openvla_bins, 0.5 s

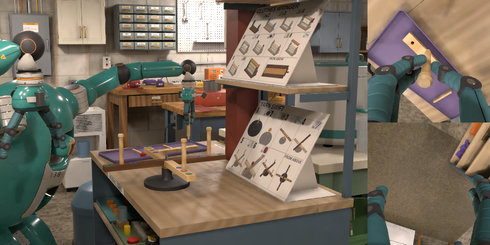R -354 58 1094, 0 99 16, 65 -12 75, 126, tips 0 -75 146, 12 74 147, -12 74 147. L 20 -7 2061, 0 99 17, -24 17 -96, 5, tips 0 11 145, 12 -11 146, -12 -11 146. Base. Camera 470, 0 -99 -16

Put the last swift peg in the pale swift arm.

128 128 128 128 128 128 255 128 128 128 128 128 128 128 128 128 93 123 43 129 128 128 5 128 128 128 128 128 128 128 128 128 128 128 128
